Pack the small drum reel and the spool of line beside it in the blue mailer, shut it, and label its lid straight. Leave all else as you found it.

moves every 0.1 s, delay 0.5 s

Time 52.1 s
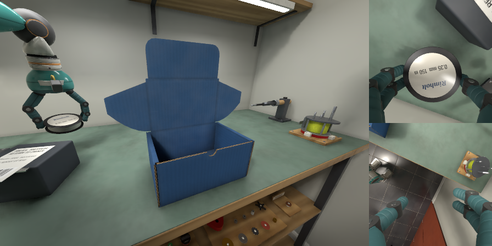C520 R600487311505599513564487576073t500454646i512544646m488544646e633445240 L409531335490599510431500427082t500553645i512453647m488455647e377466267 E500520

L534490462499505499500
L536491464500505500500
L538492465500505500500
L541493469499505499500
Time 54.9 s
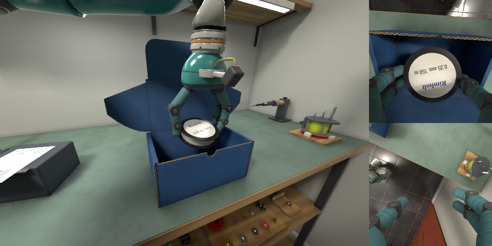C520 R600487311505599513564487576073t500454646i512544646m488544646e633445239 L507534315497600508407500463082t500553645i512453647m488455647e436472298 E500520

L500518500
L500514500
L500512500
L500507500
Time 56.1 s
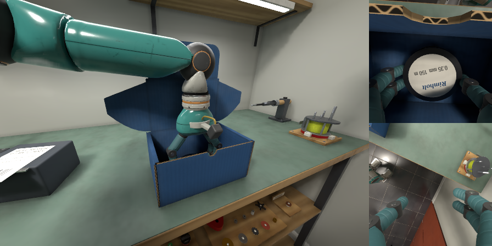C520 R600487311505599513564487576073t500454646i512544646m488544646e633445240 L506554316501600499407501463082t500553645i512453646m488455647e434486296 E500520

L500498500t500504500i500496500m500496500
L500486500t500506500i500492500m500489500
L500473500t500503500m500491500
L500464500t500501500
L500460499t500499500
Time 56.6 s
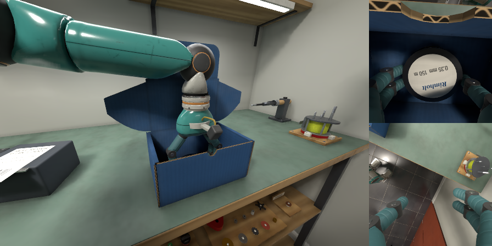C520 R600487311505599513564487576073t500454646i512544646m488544646e633444239 L506555316501600499407500463088t500556645i512450646m488452647e435486296 E500520

L500459499t500499500
L498460497500502499500
L486466486501509497500e477480498
L472472474503516495500
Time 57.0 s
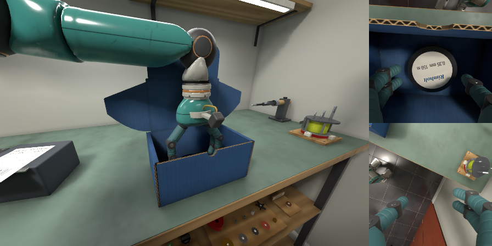C520 R600487311505599513564487576073t500454646i512544646m488544646e633444239 L506542316501600499407500463099t500560645i512443646m488443647e434481297 E500520

L460474475504518494500
L453475482504519494500
L450473489504519495500
L450472493505519495500
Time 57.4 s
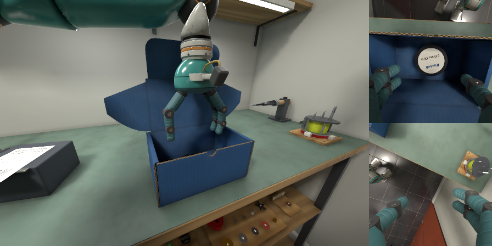C520 R600487311505599513564487576073t500454646i512544646m488544646e633444239 L504528313503600500405503469099t500559645i512443646m488443647e429472297 E500520

L450471496505519495500
L450471497505519495500
L450471497506518496500
L451474496506517496500e460483452
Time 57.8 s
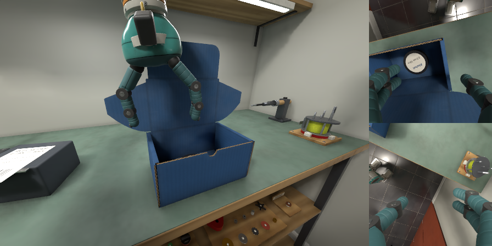C520 R600487311505599513564487576073t500454646i512544646m488544646e633444239 L482514304514599505401514501099t500559645i512443646m488443647e404467289 E500520

L460480496505515497500e469484457
L471486496504511498500
L485493498
L496498500501501500500
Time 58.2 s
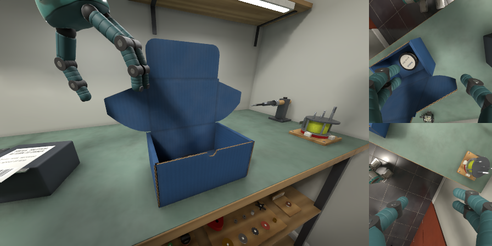C520 R600487311505599513564487576073t500454646i512544646m488544646e633444239 L463503303522597509406519527099t500559645i512443646m488443647e382461271 E500520

hold
hold
hold
B500497506
